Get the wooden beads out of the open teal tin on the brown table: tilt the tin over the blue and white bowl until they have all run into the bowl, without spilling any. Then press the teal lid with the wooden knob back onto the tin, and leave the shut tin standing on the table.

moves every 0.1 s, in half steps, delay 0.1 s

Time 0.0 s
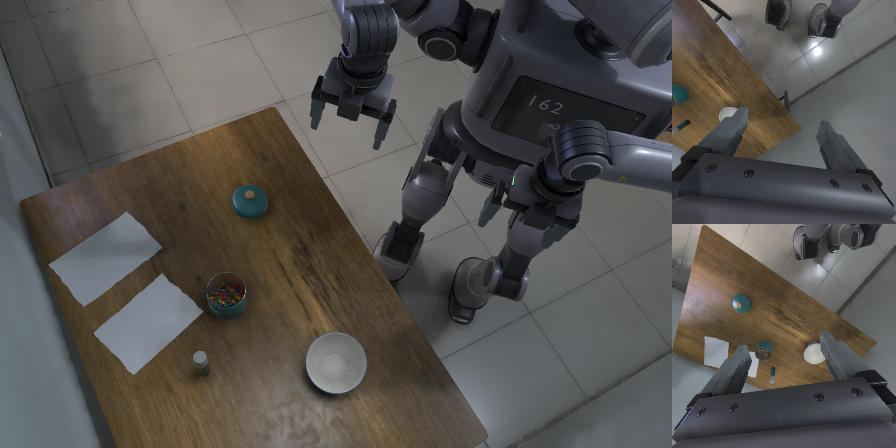C562 R527689390500600501595500469094e513644460 L595693352499600500595501470094e666650353

hold
R500506500 L500506500
R500520500e500518500 L500520500e500518500
R500536500e500536500 L500536500e500536500
R500548500e500546500 L500548500e500546500
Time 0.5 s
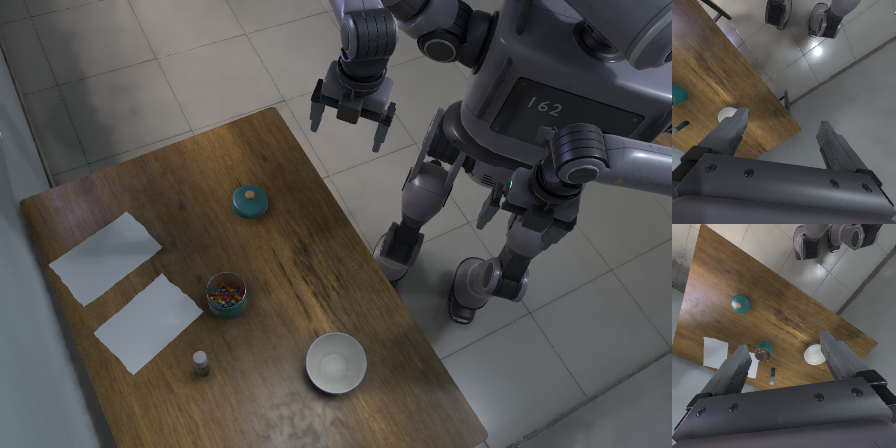C562 R527693390500600501595500469094e513648460 L595698352499600500595501470094e666654353

R500550500e497546501 L500550500e501546498
R500546500e498544499 L500546500e501544498
R500536500e501540498 L500536500e500540500
R500522500e503530499 L500522500e498530503
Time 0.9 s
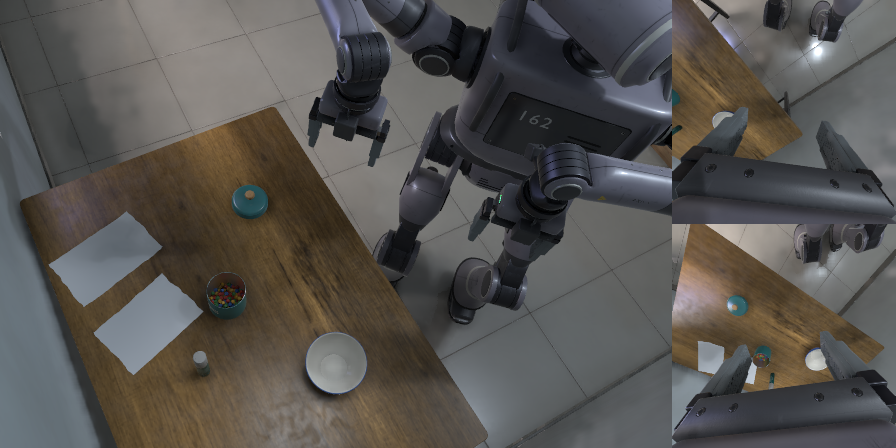C562 R527702390500600501595500469094e513655460 L595707352499600500595501470094e666662352

hold
hold
hold
hold
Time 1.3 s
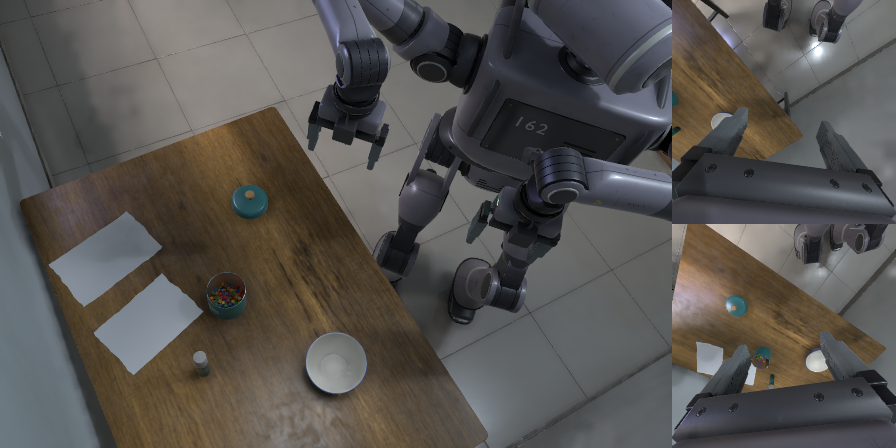C562 R527703390500600500595500469094e513659460 L595708353499600500595501470094e666665353

hold
R485518493493502503500
R471536486487504506500
R452556479480506509500
R440570472475506510500
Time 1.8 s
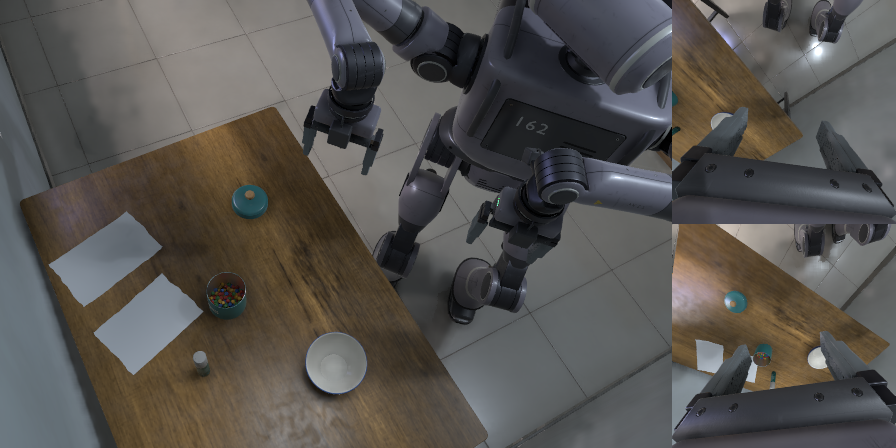C562 R524707388498600496595501468094e511662461 L595708352499600500595501470094e666665353

R435578468471506512500
R432578469471508512500
R432578469471508512500
R435578468471508512500
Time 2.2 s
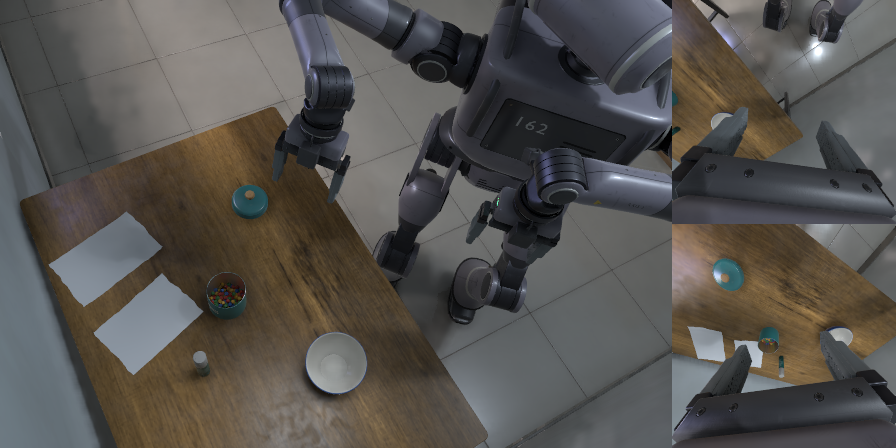C562 R509725382488596474592502462094e504683467 L595708352499600500595501470094e666665353

R439578469471508512500
R442580468470508514500e500656512
R445584468472508515500e514646511
R448586470473508513500e524618515
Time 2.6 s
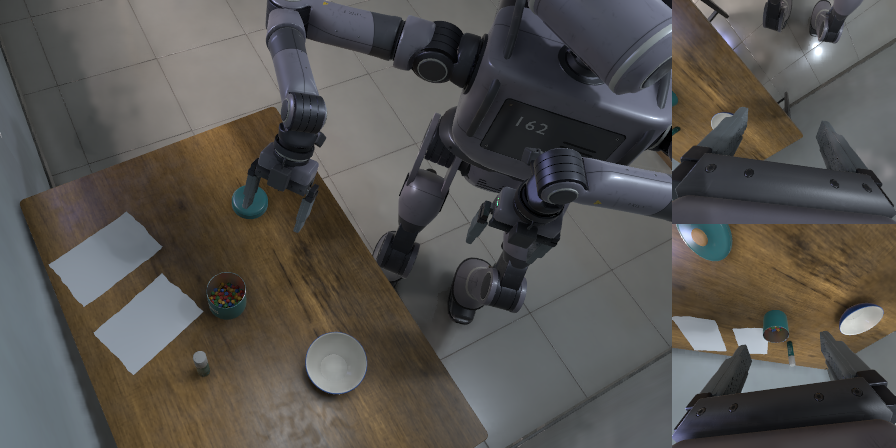C562 R496742375478587455590501457094e504713470 L595708352499600500595501470094e666666353

R459584472473508513500
R469580474474508512500
R480560480480506509500
R489538488490504505500
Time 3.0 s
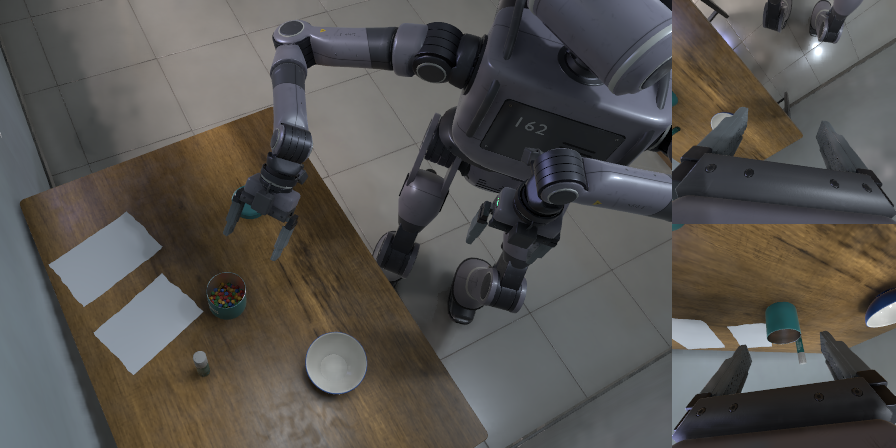C562 R489758370469576443588500453094e508726472 L595708352499600500595501470094e666666353

R496516495
R498504499497500501500
hold
hold
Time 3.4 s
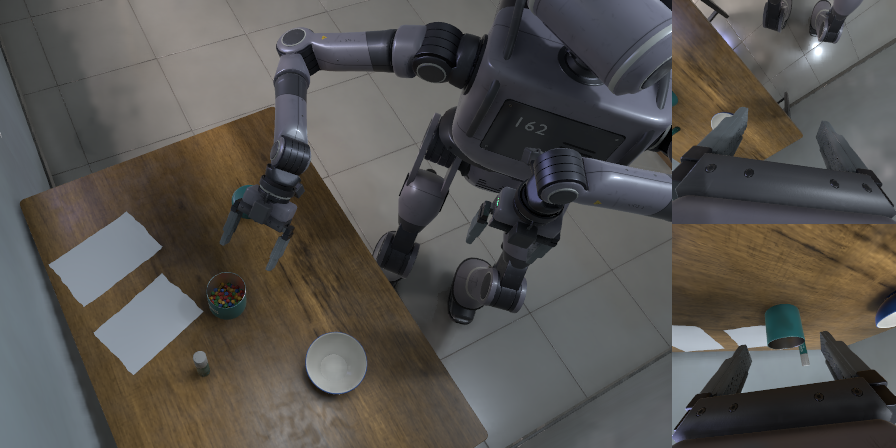C562 R488763368466572439587500451094e510730473 L595708352499600500595501470094e666666353

R491518485
R481538469e501520468
R470550453e505536451
R467552444e510544440
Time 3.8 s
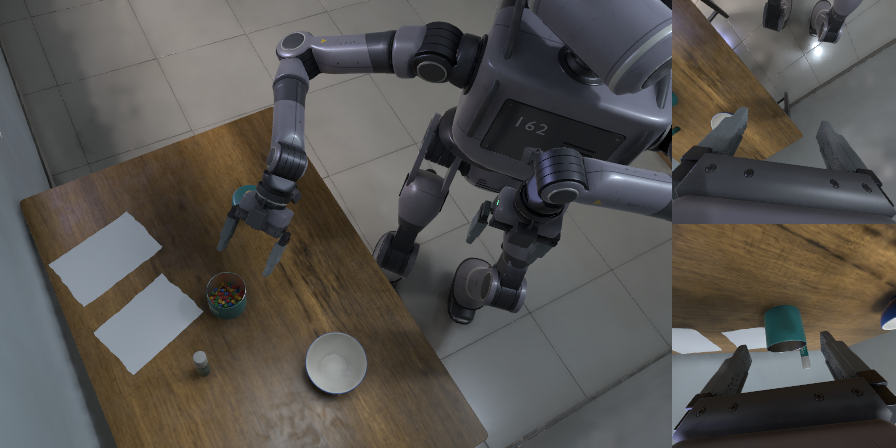C562 R486767365466572439587500451094e510732470 L595708353499600500595501470094e666665353

R470544446e511540441
R477536455e510528450
R484528466e503510462
R487520475e495496473
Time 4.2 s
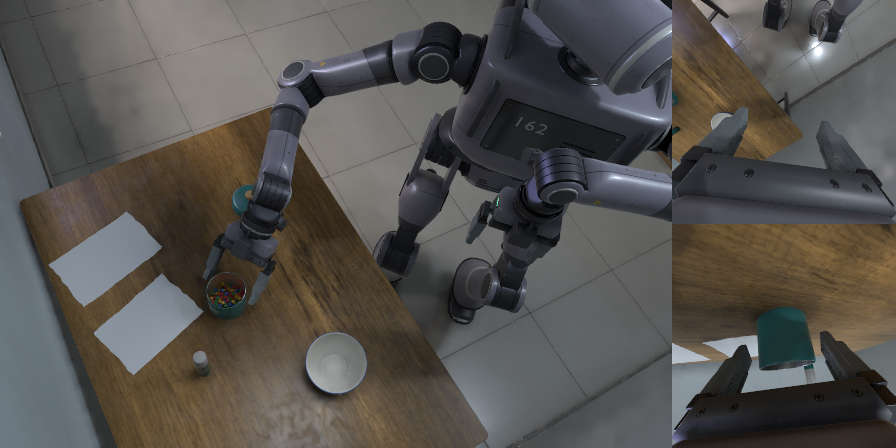C562 R479777353466572439587500451094e512740456 L595708353499600500595501470094e666665353

R491510487e494494487
hold
hold
R500500500500500500460
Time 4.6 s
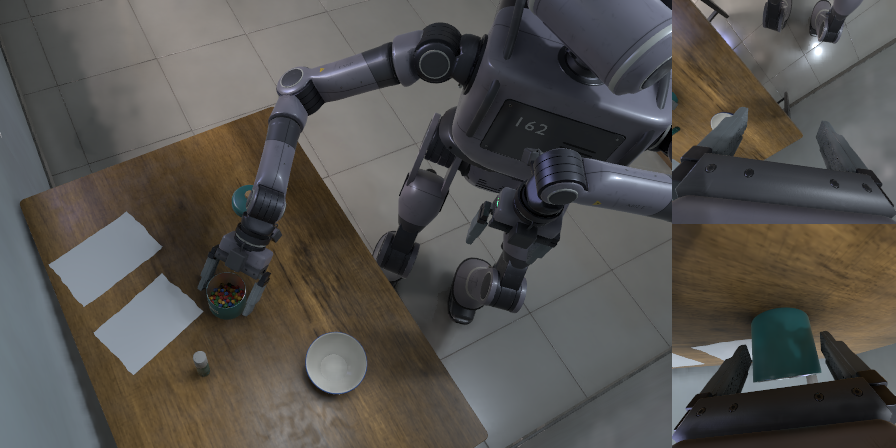C562 R478779351466572439587500451094e511740454 L595708352499600500595501470094e666666353

R500500500500500500460
R500500500500500500460
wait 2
R500500500500500500490
R500500500500500500490
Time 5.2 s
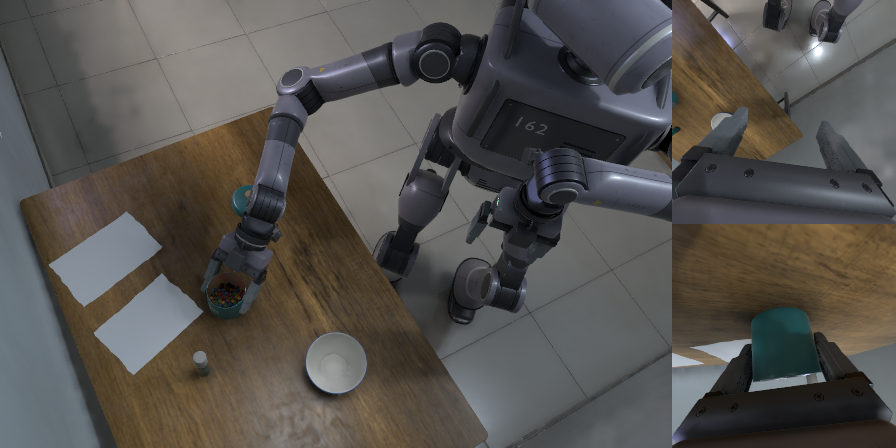C562 R478779351466572439587500451078e511740454 L595708352499600500595501470094e666666353

R500500500500500500490
hold
hold
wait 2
R500482500
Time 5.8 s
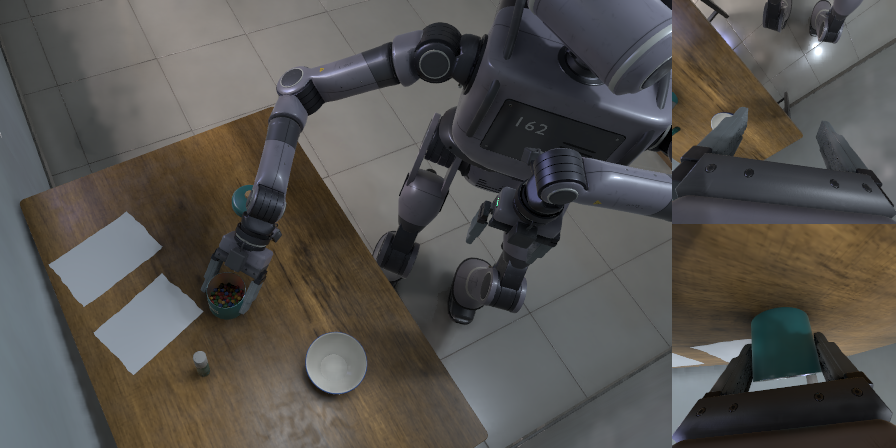C562 R478779351466572439587500451078e511740454 L595708352499600500595501470094e666666353

R500460500
R500430500500504500500
R502410501501506498500
R502396501500508496500e485470486
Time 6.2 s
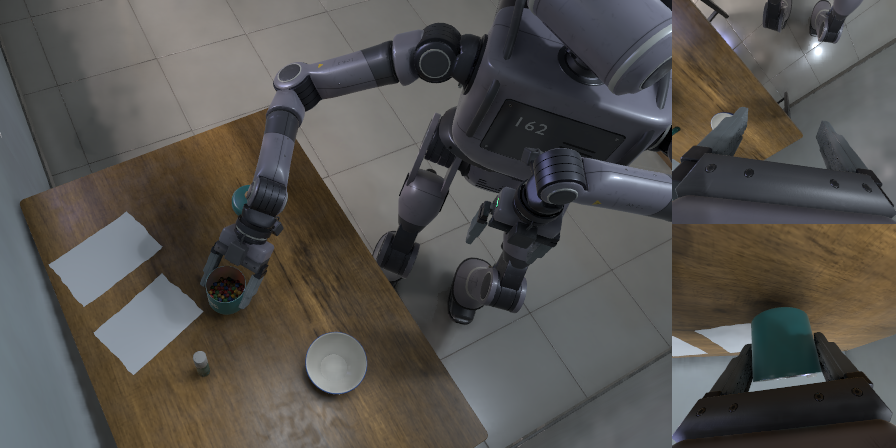C562 R478766351465572440586500449078e508735454 L595708352499600500595501470094e666666353

R509394496502508494500e489476476
R530402486500508493500e492484460
R553416476501508491500
R578444466502508489500
